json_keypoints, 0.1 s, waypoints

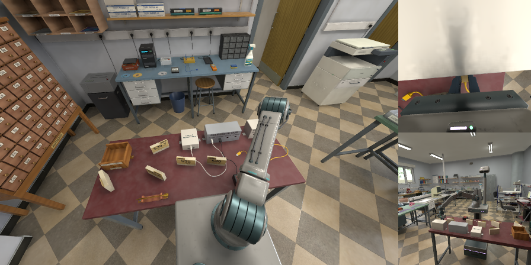R 547 -423 57, -1 0 -100, 0 -100 0, 16. Base. Head -9 49. Camera 1 138 803, 65 -10 -75, -15 -99 0
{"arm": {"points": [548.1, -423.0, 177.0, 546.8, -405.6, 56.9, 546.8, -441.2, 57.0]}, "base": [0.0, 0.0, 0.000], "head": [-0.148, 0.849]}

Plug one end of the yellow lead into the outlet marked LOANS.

{"arm": {"points": [548.1, -424.2, 178.0, 546.9, -412.9, 58.2, 547.1, -433.1, 57.9]}, "base": [0.2, 0.0, 0.000], "head": [-0.139, 0.849]}
